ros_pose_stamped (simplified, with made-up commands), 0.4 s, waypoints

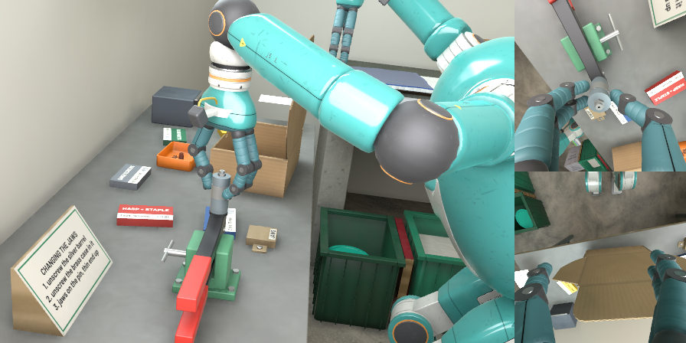R 364 -76 279, 0 0 -100, 0 100 0, 126, tips 0 -75 146, 12 74 147, -12 74 147. L 474 407 137, 0 1 -100, 94 -35 0, 26, tips 0 22 146, 12 -22 147, -12 -20 147. Base. Camera 261 1222 480, 18 -92 -35, -97 -23 10
right_pose: {position: {x: 0.3643, y: -0.0758, z: 0.2793}, orientation: {x: 0.001, y: 1.000, z: 0.000, w: 0.000}}
right_gripper: {position: 0.1261}
right_thumb: {thumb_x: 0.0000, thumb_y: -0.0749, thumb_z: 0.1456}
right_index: {index_x: 0.0115, index_y: 0.0736, index_z: 0.1467}
right_middle: {middle_x: -0.0115, middle_y: 0.0736, middle_z: 0.1467}
left_pose: {position: {x: 0.4745, y: 0.4070, z: 0.1368}, orientation: {x: -0.823, y: -0.569, z: -0.003, w: 0.002}}
left_gripper: {position: 0.0256}
left_thumb: {thumb_x: 0.0000, thumb_y: 0.0216, thumb_z: 0.1458}
left_index: {index_x: 0.0115, index_y: -0.0218, index_z: 0.1466}
left_middle: {middle_x: -0.0115, middle_y: -0.0204, middle_z: 0.1466}
base: {forward: 0.0000, left: 0.0000, turn_left: 0.000}

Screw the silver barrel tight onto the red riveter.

left_pose: {position: {x: 0.4747, y: 0.4062, z: 0.1367}, orientation: {x: -0.792, y: -0.611, z: -0.003, w: 0.002}}
left_gripper: {position: 0.0325}
left_thumb: {thumb_x: 0.0000, thumb_y: 0.0247, thumb_z: 0.1458}
left_index: {index_x: 0.0115, index_y: -0.0250, index_z: 0.1466}
left_middle: {middle_x: -0.0115, middle_y: -0.0238, middle_z: 0.1466}
base: {forward: -0.0003, left: 0.0002, turn_left: 0.000}
